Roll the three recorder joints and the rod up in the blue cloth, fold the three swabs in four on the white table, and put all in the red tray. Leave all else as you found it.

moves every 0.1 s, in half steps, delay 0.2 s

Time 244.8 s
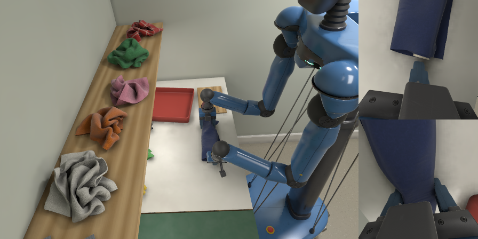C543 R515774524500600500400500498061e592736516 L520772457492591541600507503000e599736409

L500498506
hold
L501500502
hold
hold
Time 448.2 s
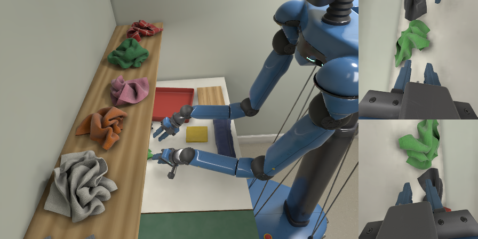C543 R443762494424564485436423499030e567721504 L446761456427556539561579501030e564719408

hold
hold
L498504507491502505503
L496510516484506509504
L494514523481508512500
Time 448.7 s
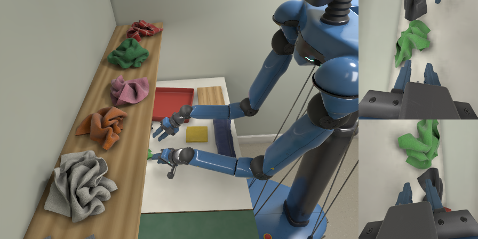C543 R442762494424564485436423499030e567721504 L446761456427556539561579501030e564719408

L493518527481506512506
L494518529480506510500
L493516527482506509500
L490516522490504507500
L487516519
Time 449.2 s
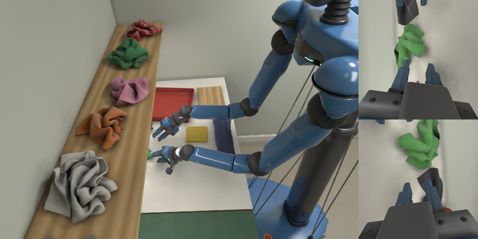C543 R442762494424564485436423499030e567721504 L444765463424555534553583483036e561717412

L487512512
L492508509
L497504505
hold
hold
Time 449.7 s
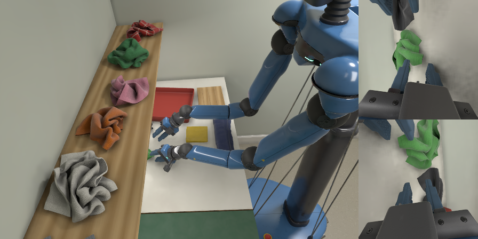C543 R442762494424564485436423499030e567721504 L441769467423554533550584479036e556714416

hold
L494498502
L487498504
L481500508
L480500510
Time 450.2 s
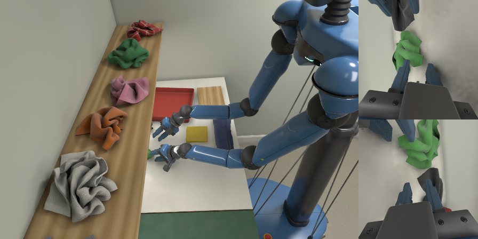C543 R442762494424564485436423499030e567722504 L440769468423554533550584479036e555713416

L482498509
L487498506500500500491
L494502502
L499502498500500500482
L505504496
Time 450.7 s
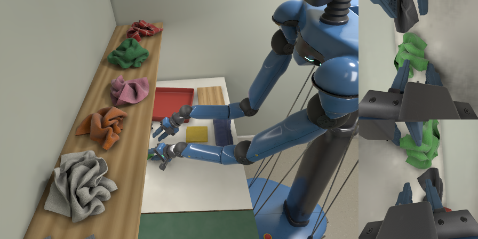C543 R442762494424564485436423499030e567721504 L435769470423554533550584479036e549709419

L508506498500500500476
L506506498
L506506498499500498473
L504502499
L504500499500500500494
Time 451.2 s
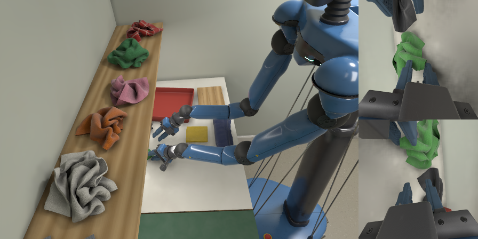C543 R442762494424564485436423499030e567722504 L436771469423554533550584479011e549709419

L504500499
L504502499
hold
hold
hold
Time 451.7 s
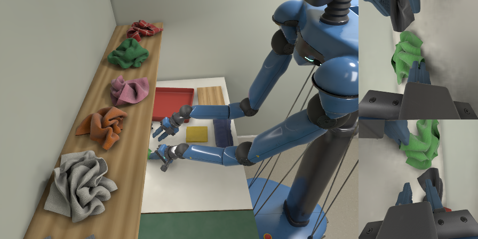C543 R442762494424564485436423499030e567721504 L437771469423554533550584479002e550710419

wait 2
R512490497 L503490495
R523482493 L505478488
R532478488 L507468481
R538476487 L508460479
R541480484494500500500 L514462475504498499500
R540486480485500500500 L516466470510496497500
